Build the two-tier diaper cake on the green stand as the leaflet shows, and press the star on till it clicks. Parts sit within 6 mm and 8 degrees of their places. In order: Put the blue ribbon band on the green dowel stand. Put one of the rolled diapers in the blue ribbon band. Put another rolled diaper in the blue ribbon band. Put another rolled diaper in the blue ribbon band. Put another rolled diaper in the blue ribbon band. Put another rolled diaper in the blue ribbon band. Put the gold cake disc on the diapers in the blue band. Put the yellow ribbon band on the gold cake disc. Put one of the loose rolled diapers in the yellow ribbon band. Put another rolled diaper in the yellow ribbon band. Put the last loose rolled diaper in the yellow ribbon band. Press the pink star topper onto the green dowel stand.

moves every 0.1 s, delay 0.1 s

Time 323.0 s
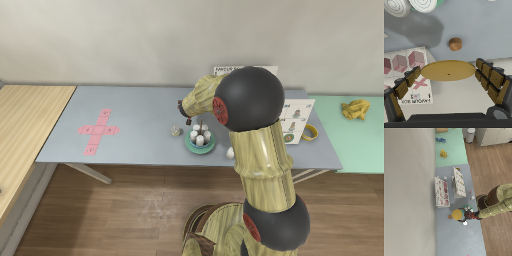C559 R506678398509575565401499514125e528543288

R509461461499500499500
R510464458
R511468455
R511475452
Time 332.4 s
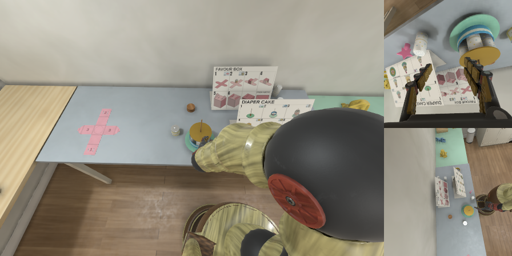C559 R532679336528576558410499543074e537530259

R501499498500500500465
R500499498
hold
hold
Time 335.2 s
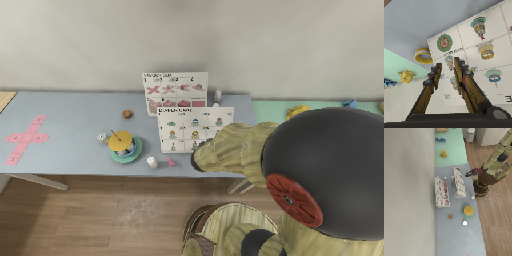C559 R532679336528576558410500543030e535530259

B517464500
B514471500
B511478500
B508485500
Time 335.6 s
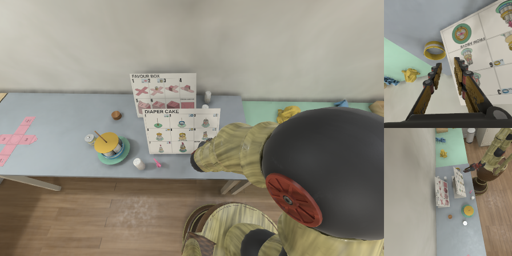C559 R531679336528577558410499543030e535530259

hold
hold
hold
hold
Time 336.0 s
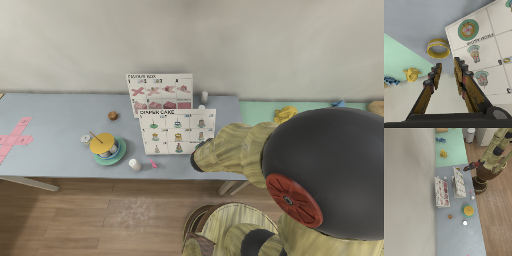C559 R531679336528577558410499543030e535530259

hold
hold
hold
hold
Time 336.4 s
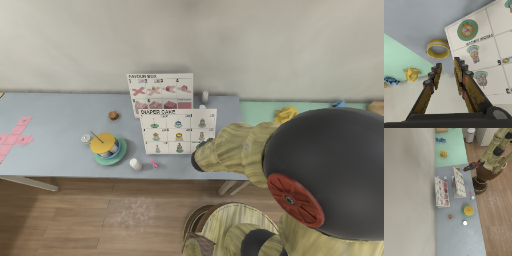C559 R532679336528576558410500544030e536530259

hold
R508504501500503500500
R516511504500506500500
R522517506500511500500
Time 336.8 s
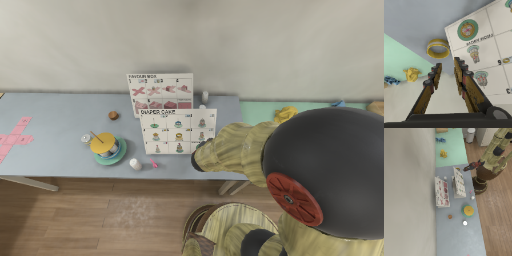C559 R532679336528576558410500544030e536530260

R524519507500515501500
R525520506499517501500
R526520506499518501500
R526519506499518500500
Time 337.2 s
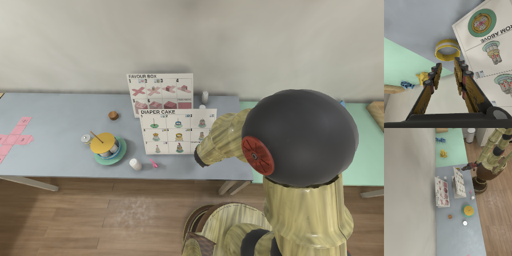C559 R543688340538577550421500561030e533536271

R525520506499517500500
R522520507500516501500
R518519509500514501500
R512516509500510500500
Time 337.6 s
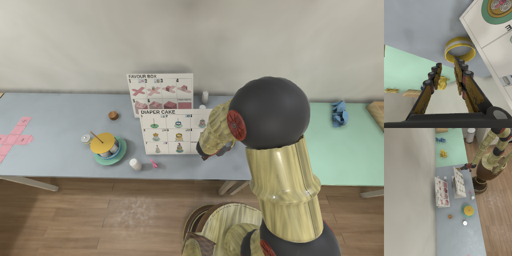C559 R553697343549578538438500579030e532543284

R507512508500506500500
R503506504501503500500
hold
hold
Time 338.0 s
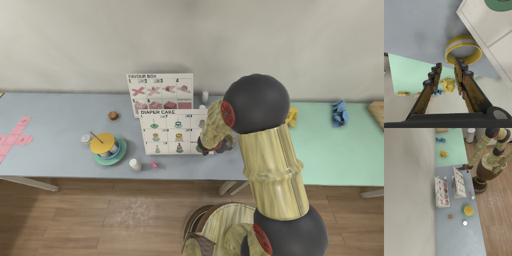C559 R556703346553579532447500585030e532549291

hold
hold
R504507502
R508514503
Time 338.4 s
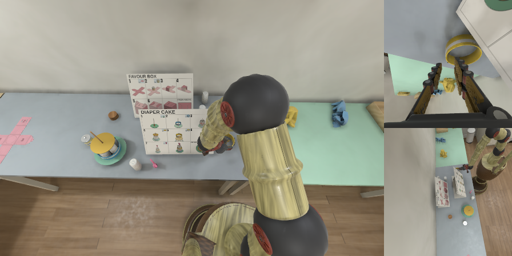C559 R556703347553578533447500585030e531549292

R512519504
R512519505
R512517504
R511515504500500500469
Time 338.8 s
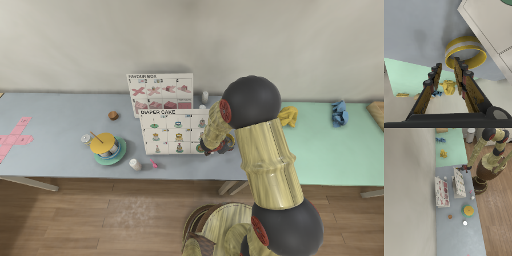C559 R560710349553578533448500585030e532555298

R509512504
R508510503
R505505502
hold
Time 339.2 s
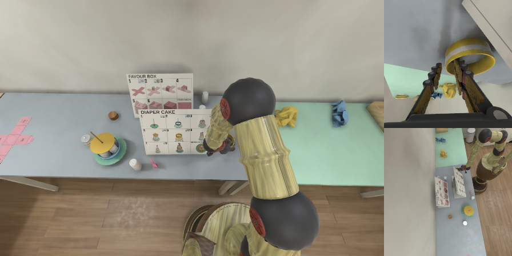C559 R563716351553578532448500585030e534560303

hold
hold
R501498498
hold
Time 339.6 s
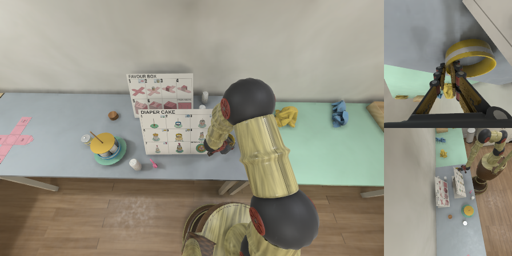C559 R564717351553578532448500585010e534561303

hold
hold
R501487498
R502474495500499500500
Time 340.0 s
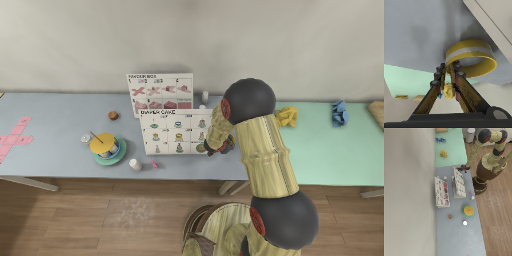C559 R564717351553578532448500585009e534560303

R504461486500496500500
R507456475500494500500
R505454467500491500500
R501456465500490499500
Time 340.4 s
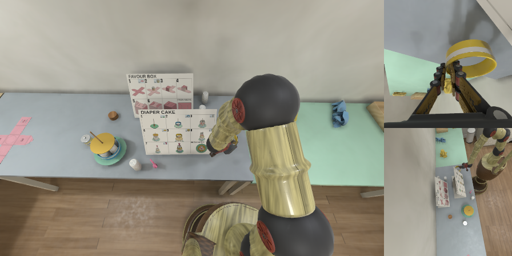C559 R565703346551579535443500582009e538548291

R490458468500488499500
R478460473500486499500
R465465481499485499500
R456472489499485500500e498484460
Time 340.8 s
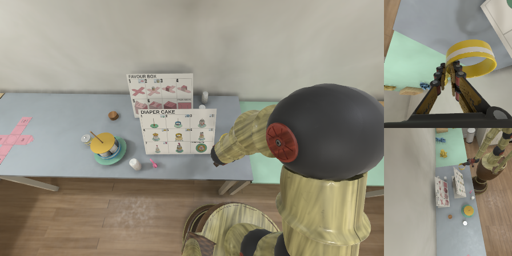C559 R561686334544578545429499571009e542533268

R450478497499487500500e495490471
R447481501499487500500
R445482503500487501500
R445484504500488501500
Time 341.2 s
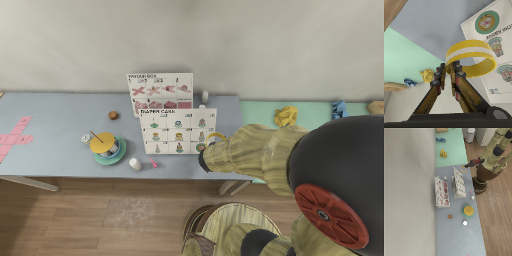C559 R542675331536578552417501556008e540528255

R445484505500488501500
R445485506499488501500
R445485506500487501500
R445484506500487501500
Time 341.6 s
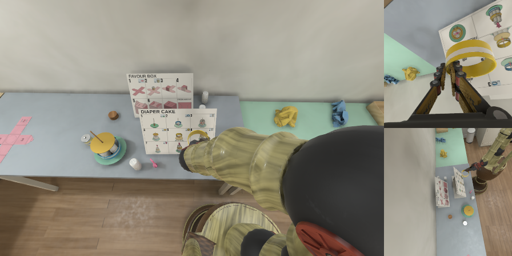C559 R520669333526578557409501541008e537526251

R445484506500488501500
R445484507500488501500
R445485507500488500500
R445486507500488500500
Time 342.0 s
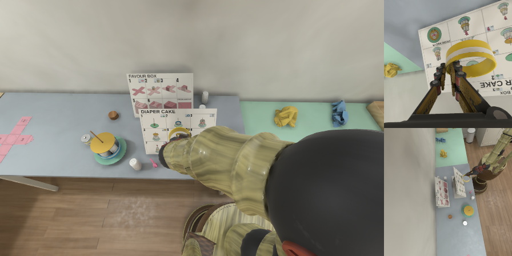C559 R497664336516578560403501525008e533525250

R445486507500488501500
R445486507500488501500
R445485507500488501500
R445485507500488501500
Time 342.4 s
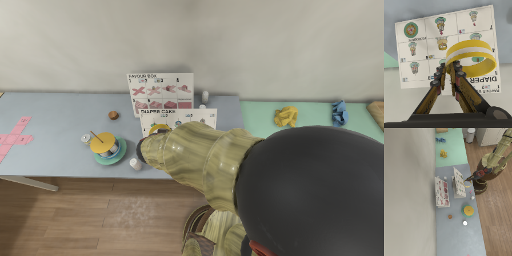C559 R475658339506578562400501508008e527526252

R446486506500488501500
R446486506500488501500
R446486507500488501500
R446485507501488501500
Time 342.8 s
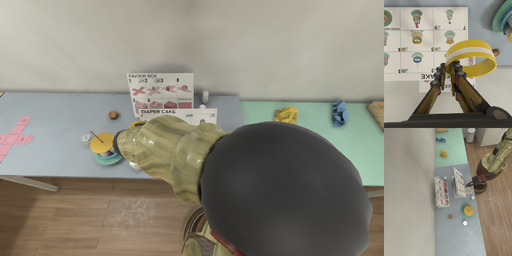C559 R452653342496579562400501492008e520528254

R447486507501488501500
R447486506500488501500
R446488506500488500500
R445489507501488501500
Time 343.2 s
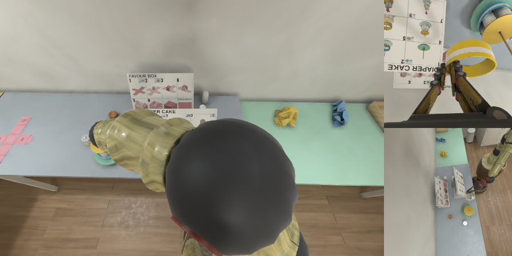C559 R429648345485579560403501475008e513532257

R445492507501488501500
R446493506500488501500
R447498506500488501500
R450504506500488501500
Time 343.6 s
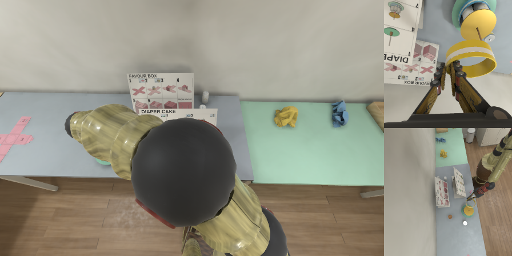C559 R407645348476579557408501460008e503538261

R461515505501490501500
R475526503501494501500
R490540501501497501500
R498548499
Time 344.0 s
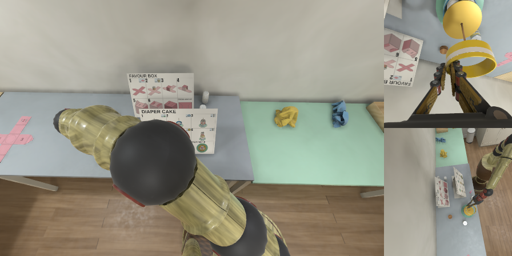C559 R390652350469579553414501448008e493546266

R502551498
R502547498
R502537499
R502525499
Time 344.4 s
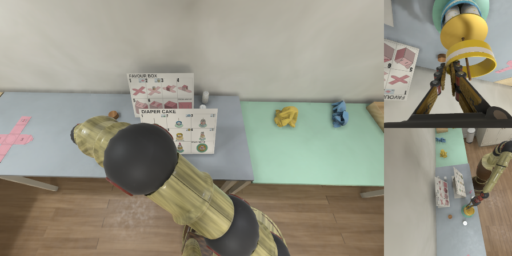C559 R389672350468578553415501447008e486554270

R502512498
hold
hold
hold
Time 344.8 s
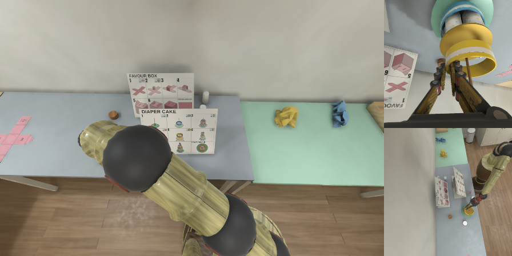C559 R389679350468578553415501447008e484558271

hold
hold
R502504499500497500500
R502509500500494499500
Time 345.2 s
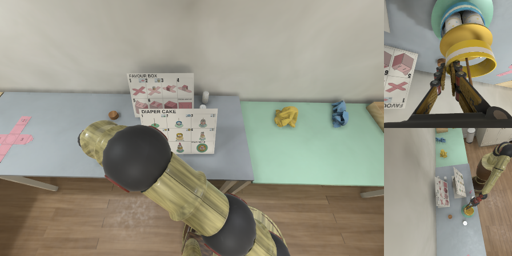C559 R389679350467578553415501447008e484558271

R502511500500494499500
R501509500500496499500
R501507498
R501505498501499500500
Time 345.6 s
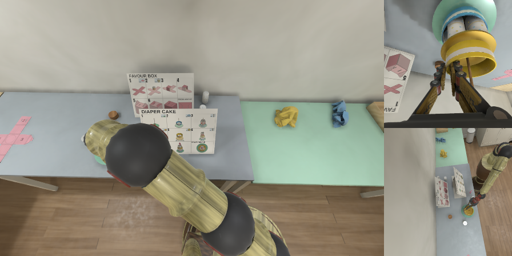C559 R389684351465579550419502441008e483560273

R501502498
hold
hold
R501500498500500500518
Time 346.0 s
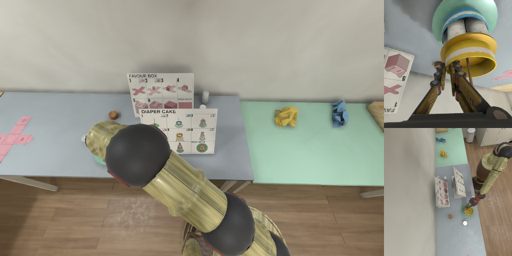C559 R389685351465579551420502441008e483560274

hold
hold
hold
hold
hold
